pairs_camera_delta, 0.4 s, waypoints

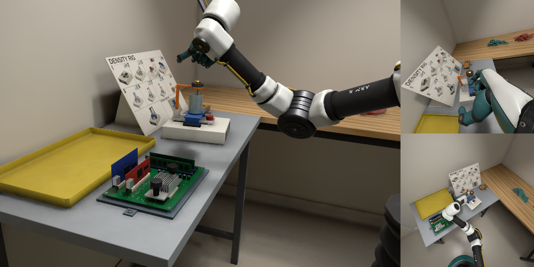R -41 -212 936, -69 48 54, 51 -21 83, 39, tips 15 10 115, 15 84 116, 6 44 74, -10 41 66, -21 39 59. Base. Camera 396, 4 -94 -33

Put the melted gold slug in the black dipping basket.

position x=-20 y=+10 z=-45 rotation rx=+3.1 ry=-1.5 rz=+4.7 grip=-1 thumb thumb_x=+0 thumb_y=+0 thumb_z=+0 index index_x=+0 index_y=+0 index_z=+0 middle middle_x=+0 middle_y=+0 middle_z=+0 ring ring_x=+0 ring_y=+0 ring_z=+0 little little_x=+0 little_y=+0 little_z=+0
